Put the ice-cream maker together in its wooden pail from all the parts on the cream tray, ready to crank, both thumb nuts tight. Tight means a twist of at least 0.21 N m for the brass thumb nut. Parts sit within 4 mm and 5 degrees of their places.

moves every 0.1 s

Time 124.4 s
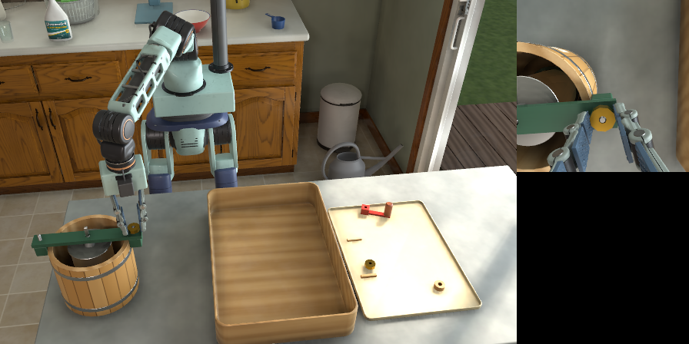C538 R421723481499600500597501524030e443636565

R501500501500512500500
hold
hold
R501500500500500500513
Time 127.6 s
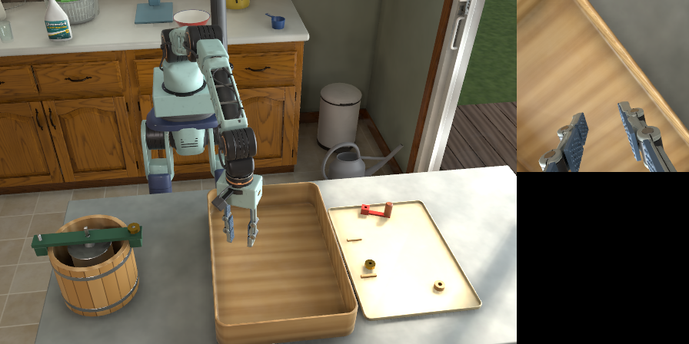C538 R488736484499600499403499523042e463644566

R528514502500465500500
R528514501500465499500
R525513501500468499500
R520510501499474500500
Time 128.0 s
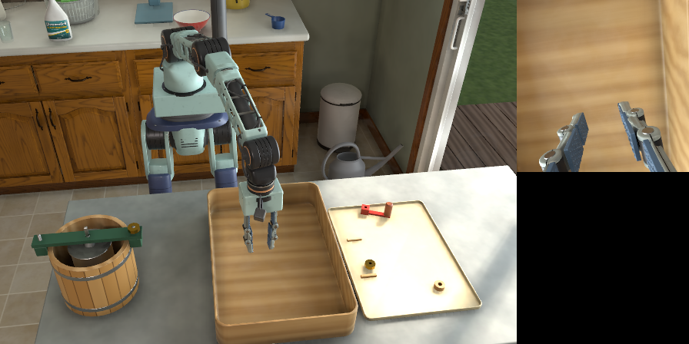C538 R500742484500600500404500471042e467653564

R514506501499482500500
R509503501500489500500
R503502500
hold
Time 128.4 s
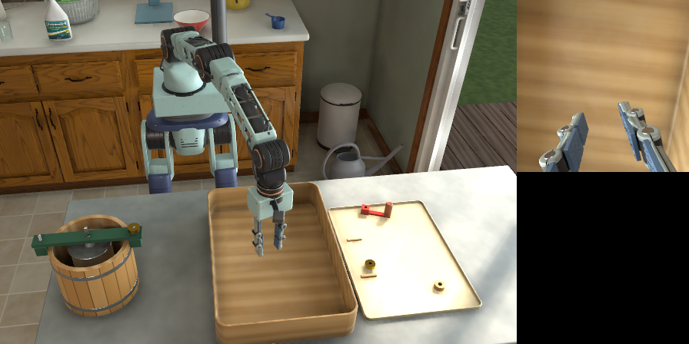C538 R504744485499600499412499453042e469656564

hold
hold
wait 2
B500502500
B500506500
